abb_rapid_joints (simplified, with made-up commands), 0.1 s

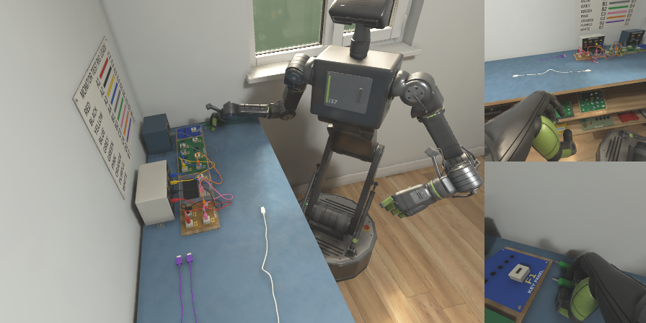R joints -23 17 56 104 -10 -75 101, 131 -699 -3, 35 -38 -86, -72 -70 1, 8, tips 18 30 106, 18 64 108, 6 44 74, -10 40 67, -22 39 60. L joints 6 40 14 114 85 -95 -3, 360 259 137, -29 -41 -86, -82 57 0, 15, tips 17 -26 107, 17 -68 108, 7 -44 74, -10 -40 66, -21 -39 60. Torso joints 426. Base. Camera 1125 267 898, -61 -47 -65, -55 83 -9
T_ROB_R: MoveAbsJ [-23.1,17.4,56.3,104.0,-9.6,-75.4,101.2], v10, fine, tool0;
T_ROB_R: g_MoveTo 8.2;
T_ROB_R: Set_thumb [17.9,30.3,105.9];
T_ROB_R: Set_index [17.7,63.6,107.6];
T_ROB_R: Set_middle [6.4,43.5,73.9];
T_ROB_R: Set_ring [-9.9,40.0,66.6];
T_ROB_R: Set_little [-21.6,39.0,59.9];
T_ROB_L: MoveAbsJ [6.4,40.0,13.6,114.5,85.1,-95.2,-3.3], v10, fine, tool0;
T_ROB_L: g_MoveTo 15.3;
T_ROB_L: Set_thumb [17.2,-25.7,106.7];
T_ROB_L: Set_index [17.3,-68.0,108.0];
T_ROB_L: Set_middle [6.5,-43.9,74.1];
T_ROB_L: Set_ring [-10.1,-40.1,66.2];
T_ROB_L: Set_little [-21.5,-38.7,59.9];
Set_torso [426.3];
Set_base [0.0,0.0,0.0];

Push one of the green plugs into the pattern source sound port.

T_ROB_R: MoveAbsJ [-23.2,17.2,56.3,104.1,-9.6,-75.3,101.3], v20, fine, tool0;
T_ROB_R: g_MoveTo 8.3;
T_ROB_R: Set_thumb [17.9,30.1,105.9];
T_ROB_R: Set_index [17.2,63.5,107.7];
T_ROB_R: Set_middle [6.4,43.5,74.0];
T_ROB_R: Set_little [-21.4,39.0,60.0];
T_ROB_L: g_MoveTo 15.7;
T_ROB_L: Set_thumb [17.3,-25.4,106.9];
T_ROB_L: Set_index [17.8,-68.2,107.8];
T_ROB_L: Set_middle [6.5,-44.1,73.5];
T_ROB_L: Set_ring [-10.1,-40.2,66.1];
T_ROB_L: Set_little [-21.2,-38.7,60.0];
